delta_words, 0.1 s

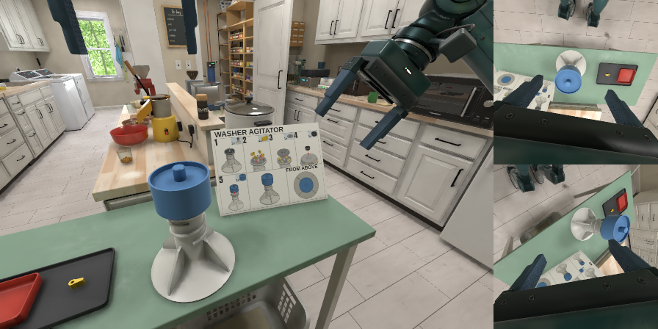R 174 109 349, -54 84 -6, -83 -55 -14, 110. L -126 -12 275, 0 100 0, -97 0 -25, 110. Base. Camera 499, 0 47 88, 100 0 0

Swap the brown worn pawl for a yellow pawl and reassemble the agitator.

R left 28 down 13 away 4 tipaway 1 ccw 4 tipright 6 L right 0 B500500500
